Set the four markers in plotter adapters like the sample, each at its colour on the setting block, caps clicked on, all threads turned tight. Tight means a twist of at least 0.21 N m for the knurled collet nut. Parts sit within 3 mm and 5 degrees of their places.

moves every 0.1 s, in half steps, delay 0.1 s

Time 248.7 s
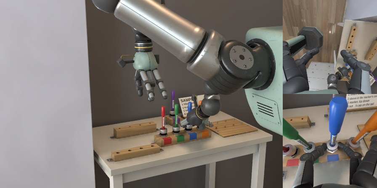C516 R547646644472560575593498536026t500485646i523602629m500528649r477603629e627556611 L501587562502600496458505591059t500539644i523397629m500462647r477398629e483503495

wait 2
R514500508500510500500
R511500506500520500500
R511500506501524497500
R511500506501522497500
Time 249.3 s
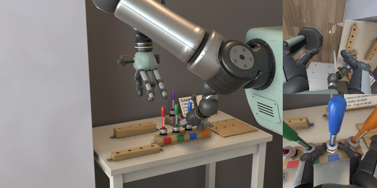C516 R547646644476561576595499530025t500485646i523602629m500528649r477603629e625559609 L501587562502600496458505591059t500539644i523397629m500462647r477398629e483503495

hold
R514500508502506499500
hold
hold
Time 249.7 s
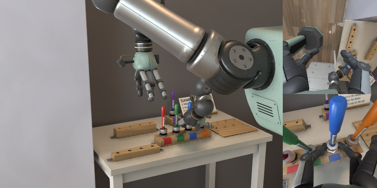C516 R547646644484560578598498522025t500485645i523602629m500528650r477603629e621562607 L501588562502600496458505591059t500539644i523397629m500462647r477398629e483503495

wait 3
Rt500511496m500491498
Rt500501500m500499500
Rt500499500m500501500
hold
Rt500502499m500502500
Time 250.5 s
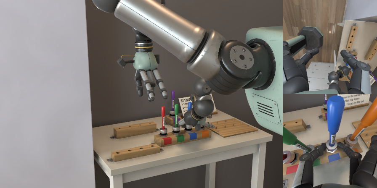C516 R548646645484560578598498521029t500482646i523602629m500528650r477603629e621562607 L502587562502600496458505591059t500539644i523397629m500462647r477398629e483503495

Rt500503499m500502500
R508500503t500500498m500505499
Rt500493498m500504498
Rt500492498m500500498
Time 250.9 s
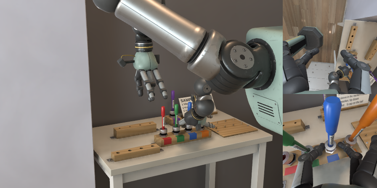C516 R548646645484560578598498521034t500479646i523602629m500530649r477603629e621562607 L502587562502600496458505591059t500539644i523397629m500462647r477398629e483503495

Rt500493498m500497498
Rm500495499
Rt500499500m500495499
Rt500502501
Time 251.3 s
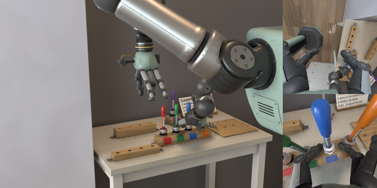C516 R549646646485560578598498521041t500471644i523602629m500530647r477603629e621562607 L502587562502600496458505591059t500539644i523397629m500462647r477398629e483503495

hold
hold
Rm500499500
hold
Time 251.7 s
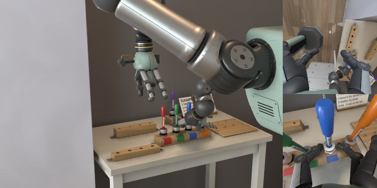C516 R549646645485560578598498521036t500472645i523602629m500526647r477603629e621562607 L502587562502600496458505591059t500539644i523397629m500462647r477398629e483503495

hold
hold
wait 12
R501498497500494500500
R502498495500488500500
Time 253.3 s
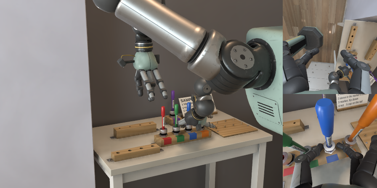C516 R549646645484560578598498521035t500473645i523602629m500526646r477603629e621562607 L502587562502600496458505591059t500539644i523397629m500462647r477398629e483503495

R504496494500486500500
R507496495500486500500
R514498499500490500500
R519498504
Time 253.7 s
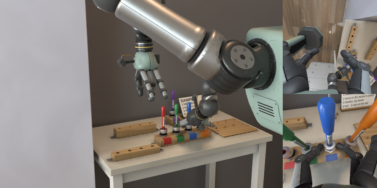C516 R549646645477560577595497531035t500473645i523602629m500526646r477603629e625559609 L502587562502600496458505591059t500539644i523397629m500462647r477398629e483503495

R514498503
R509500501
hold
Rt500503499
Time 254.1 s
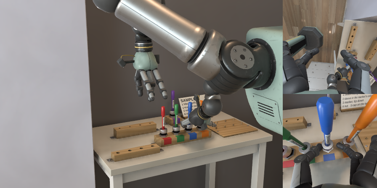C516 R551646645476560576595498532038t500470646i523602629m500526646r477603629e628558611 L501587562502600496458505591059t500539644i523397629m500462647r477398629e483503495

Rt500511499
Rt500521498
hold
Rt500518498
